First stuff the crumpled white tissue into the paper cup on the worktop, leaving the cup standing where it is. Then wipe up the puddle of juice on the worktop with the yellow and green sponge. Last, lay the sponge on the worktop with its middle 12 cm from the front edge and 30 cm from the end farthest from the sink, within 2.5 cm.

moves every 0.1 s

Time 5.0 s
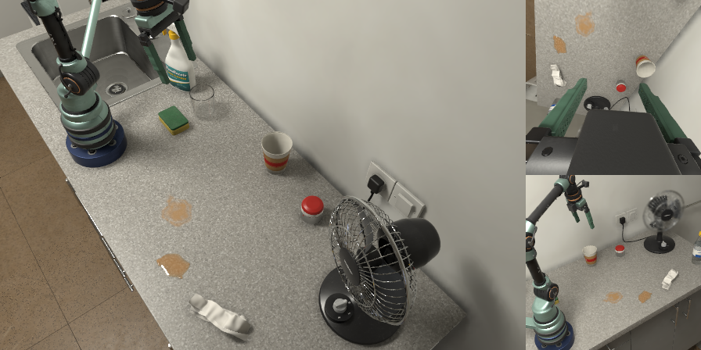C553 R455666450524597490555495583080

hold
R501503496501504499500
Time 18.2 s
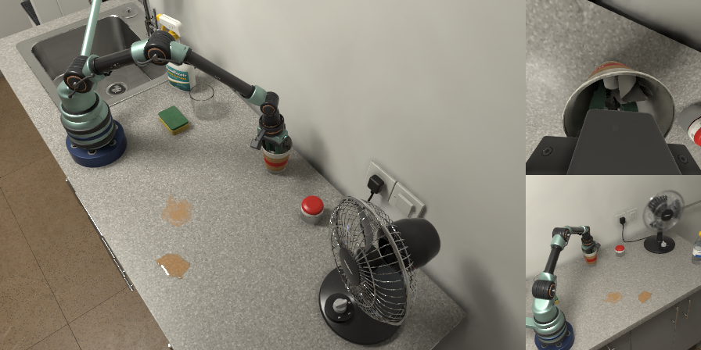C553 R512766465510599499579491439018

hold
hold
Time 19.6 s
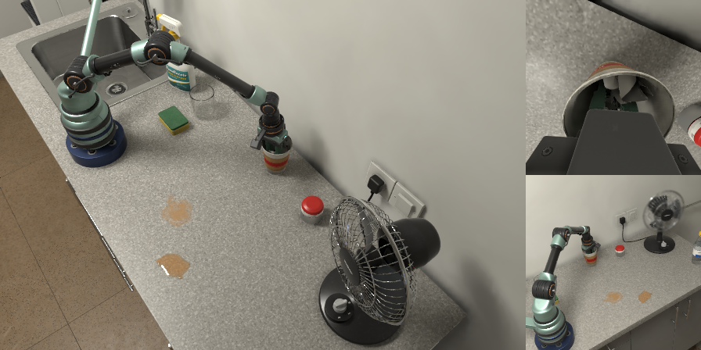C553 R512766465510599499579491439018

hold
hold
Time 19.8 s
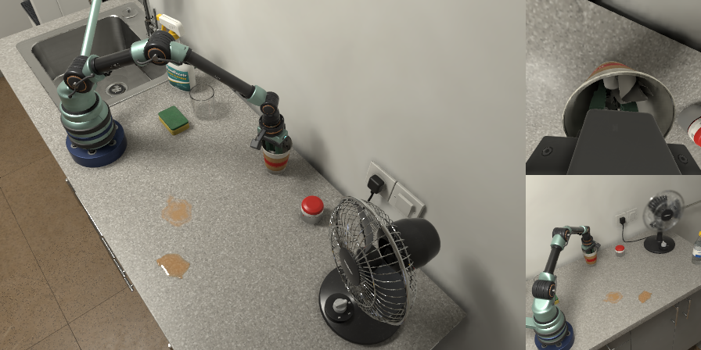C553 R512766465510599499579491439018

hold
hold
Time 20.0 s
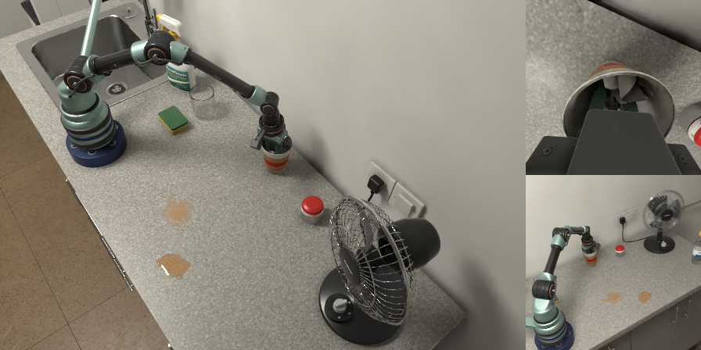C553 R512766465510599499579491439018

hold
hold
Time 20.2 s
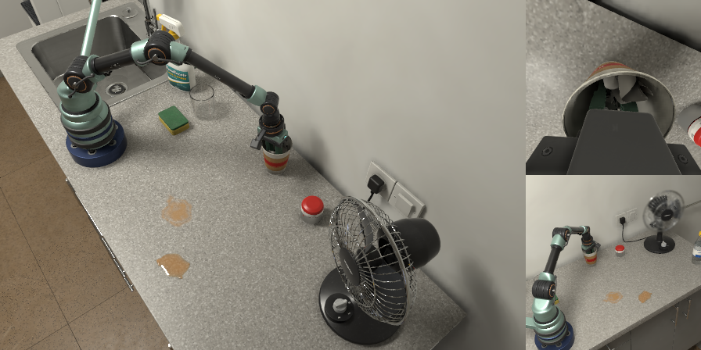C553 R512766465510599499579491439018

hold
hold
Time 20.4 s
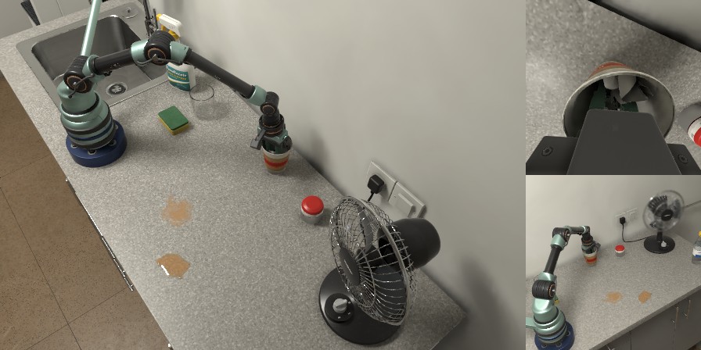C553 R512766465510599499579491439018

hold
hold
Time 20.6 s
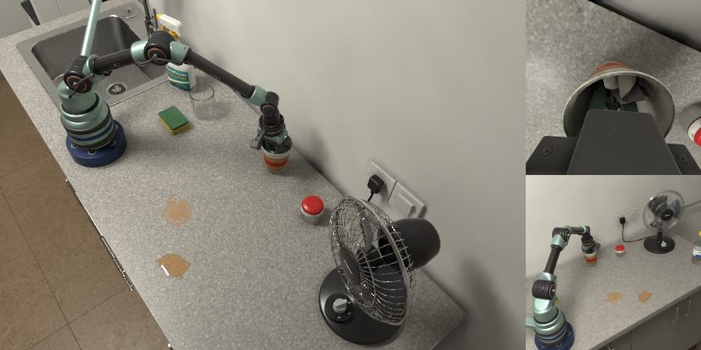C553 R512766465510599499579491439018

hold
hold
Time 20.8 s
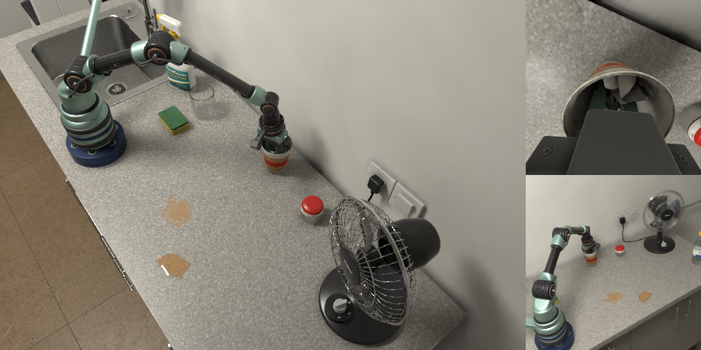C553 R512766465510599499579491439018

hold
hold
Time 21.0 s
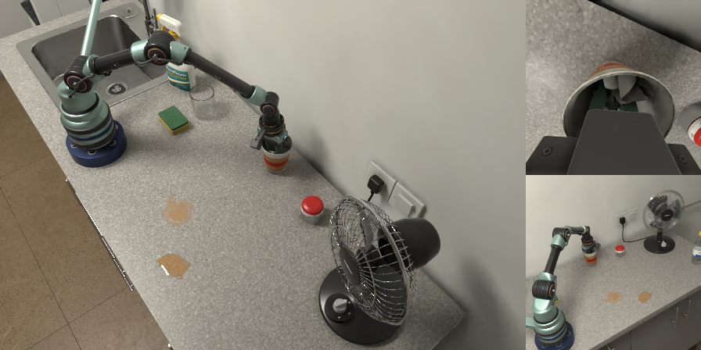C553 R512766465510599499579491439018

hold
hold
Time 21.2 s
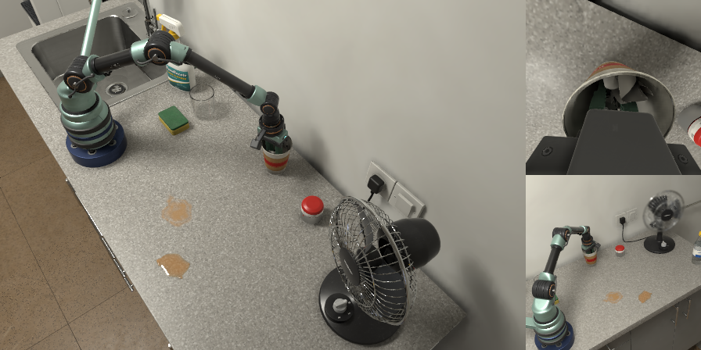C553 R512766465510599499579491439018

hold
hold
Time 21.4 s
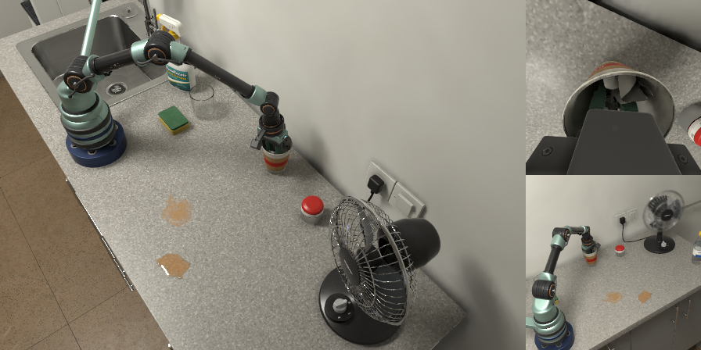C553 R512766465510599499579491439018

hold
hold
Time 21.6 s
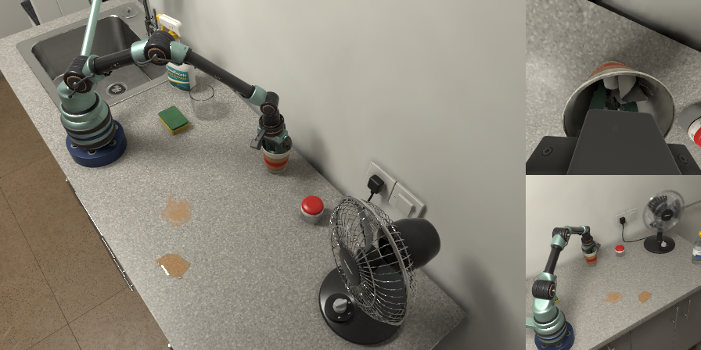C553 R512766465510599499579491439018

hold
R500498500
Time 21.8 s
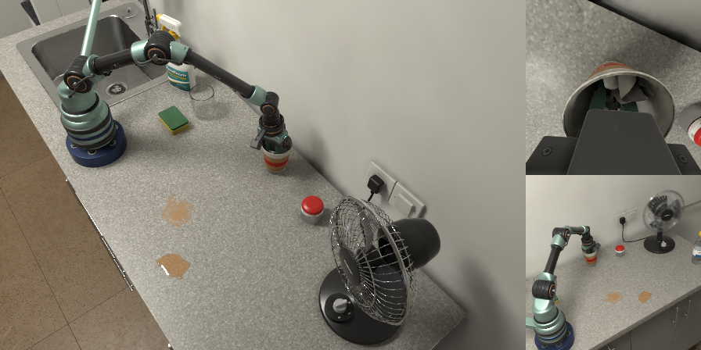C553 R512766465510599499579491439018

R500490500
R500481500500500499500
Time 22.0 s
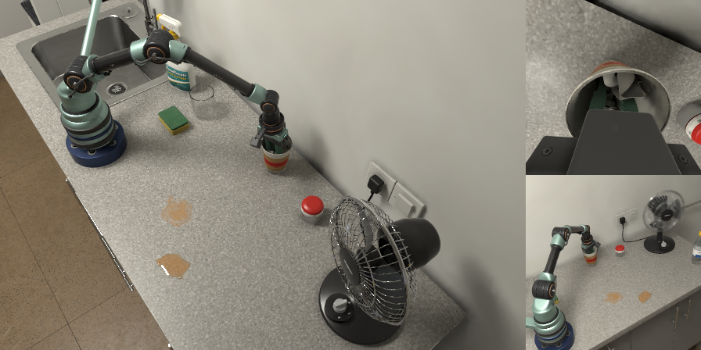C553 R512763465510599499579491439018

R500475500500500498500
R500471500500500498500
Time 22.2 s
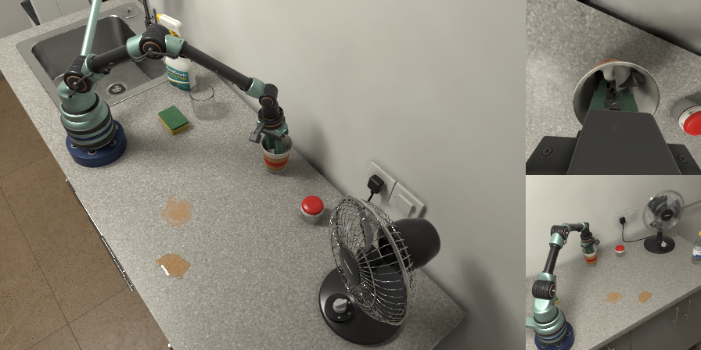C553 R512757465512599498578489439018

R500468501500500498500
R500466500499500497500
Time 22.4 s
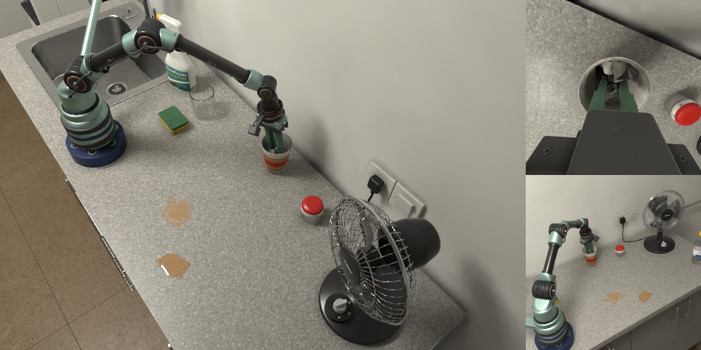C553 R512752465513599498578488439018

R500464500499500495500
R499464500499500494500
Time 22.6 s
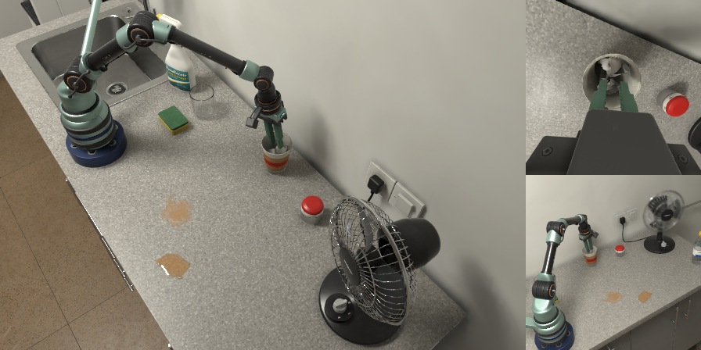C553 R512743465518598497578484439018

R500469500499500494500
R500477500499500495500
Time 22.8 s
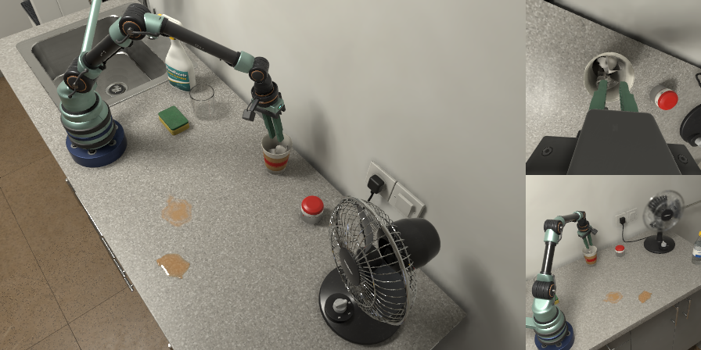C553 R512738465522598497577481439018

R500488500
R500496500500500499500
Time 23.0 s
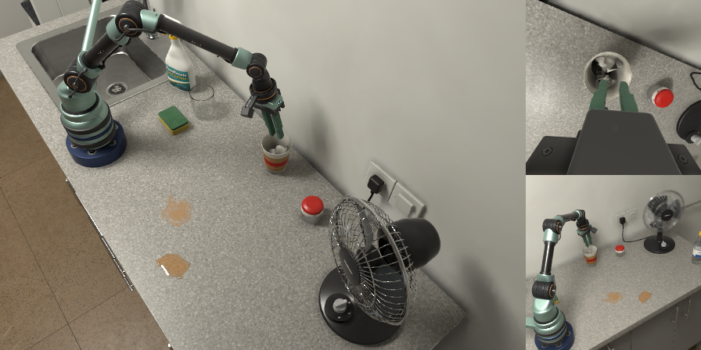C553 R512735465524597497577479439018

R500500500
hold
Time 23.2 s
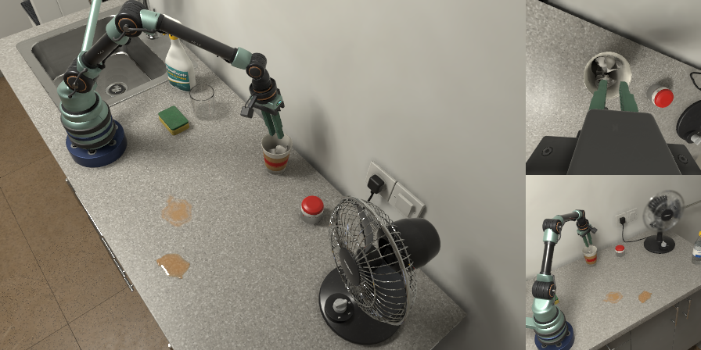C553 R512735465524597497577479439018

R498500501500499500500
R489502502499497501500
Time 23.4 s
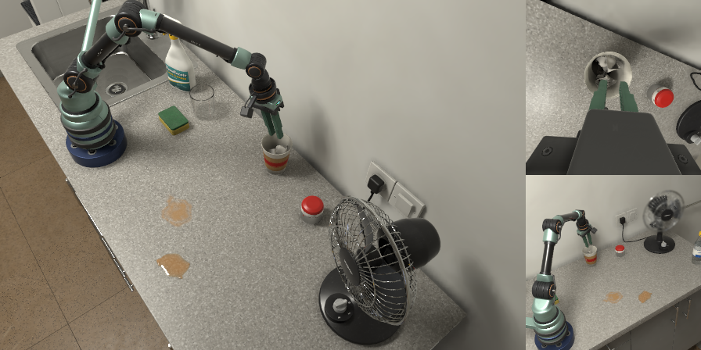C553 R511735465524597497577479440018

R478503504499495502540
R465505508499492503540
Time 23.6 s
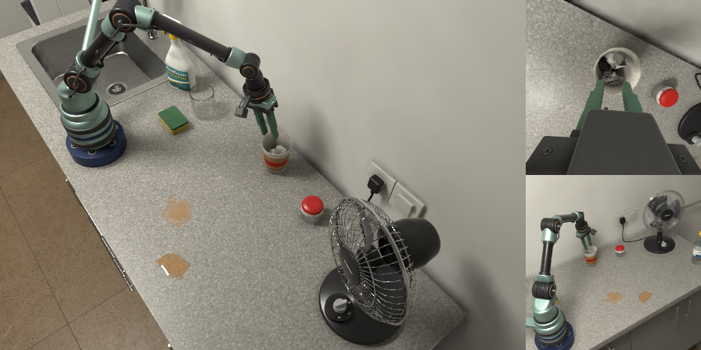C553 R506736466523597497580480443042

R455507511498489504540
R449508514498487505523
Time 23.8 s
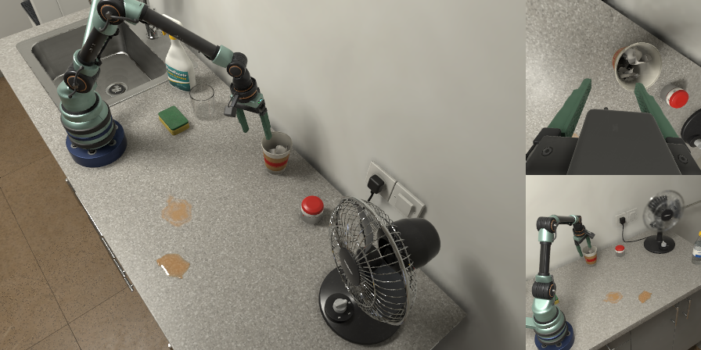C553 R495737468520598497585481451079

R449508516498486505500
R449509519499485505500
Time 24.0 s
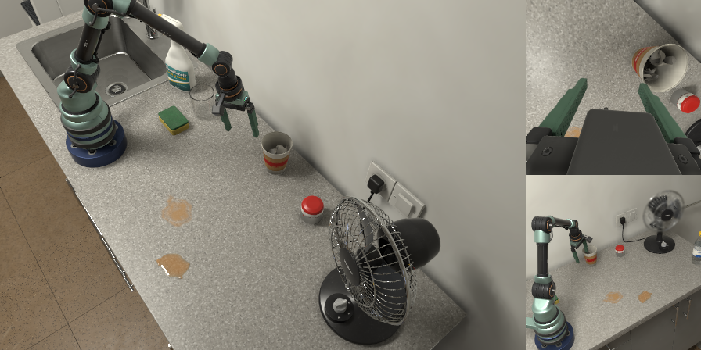C553 R485739472518598498590483460080

R450509521499484505500
R451509524499483505500
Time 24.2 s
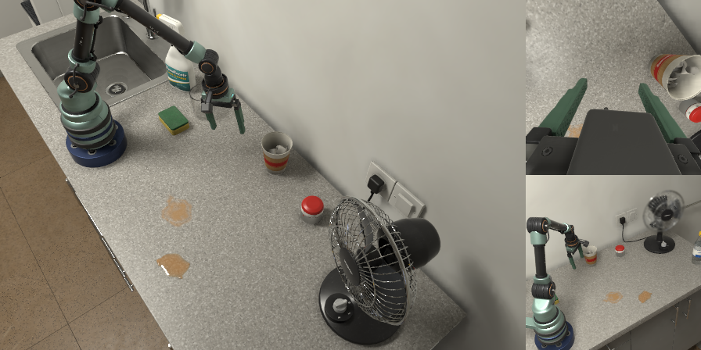C553 R474741476515599499595485471080

R452508526499482506500
R453508528499480506500
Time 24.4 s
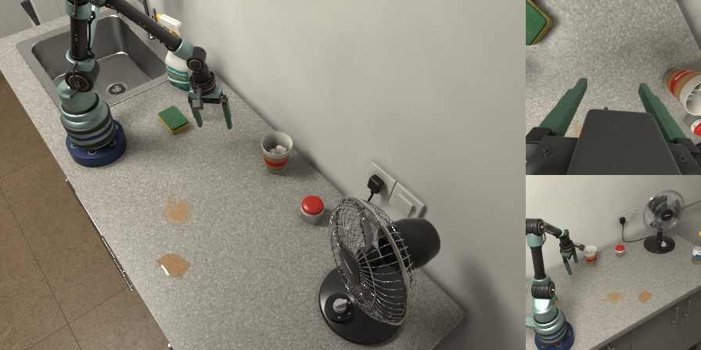C553 R464742481511599500598489484080

R454508530499478505500
R455509532499476505500
